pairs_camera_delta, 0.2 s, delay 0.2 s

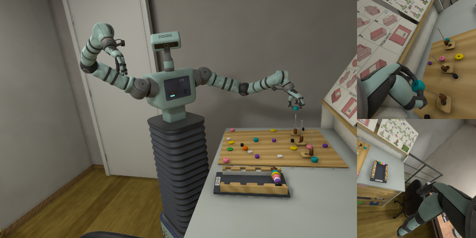R -244 -198 942, 13 95 28, 51 18 -84, 81, tips 13 -10 103, 18 89 104, 3 90 105. L 668 -57 1258, 12 95 28, -59 -16 79, 13, tips 14 -21 91, 15 -56 92, 5 -38 53. Base. Camera 565, -13 -95 -29

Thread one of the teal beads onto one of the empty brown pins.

R: position x=+0 y=+0 z=+0 rotation rx=+0.1 ry=+0.0 rz=+0.0 | L: position x=+2 y=+9 z=+2 rotation rx=+0.0 ry=+0.0 rz=-0.1 grip=-13 thumb thumb_x=+0 thumb_y=-6 thumb_z=-2 index index_x=+1 index_y=+7 index_z=-3 middle middle_x=+0 middle_y=+0 middle_z=+0 | base forward=+0 left=+0 turn_left=+0.0
